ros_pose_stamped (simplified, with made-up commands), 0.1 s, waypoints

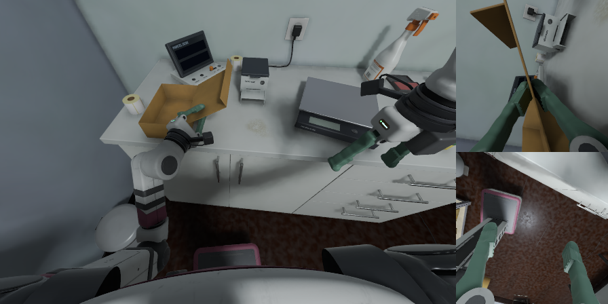R 270 -288 156, 0 0 -100, 0 -100 0, 100. L 510 49 105, 91 -42 -2, -23 -46 -86, 1. Camera 121 -6 423, 58 -4 -81, -7 -100 0
right_pose: {position: {x: 0.2697, y: -0.2878, z: 0.1564}, orientation: {x: -1.000, y: 0.000, z: 0.000, w: 0.000}}
right_gripper: {position: 0.1000}
left_pose: {position: {x: 0.5101, y: 0.0487, z: 0.1050}, orientation: {x: -0.531, y: 0.477, z: -0.669, w: 0.207}}
left_gripper: {position: 0.0007}

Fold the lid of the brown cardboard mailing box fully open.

right_pose: {position: {x: 0.2710, y: -0.2876, z: 0.1562}, orientation: {x: -1.000, y: 0.000, z: 0.000, w: 0.000}}
left_pose: {position: {x: 0.5115, y: 0.0492, z: 0.1018}, orientation: {x: -0.537, y: 0.476, z: -0.666, w: 0.202}}
left_gripper: {position: 0.0000}
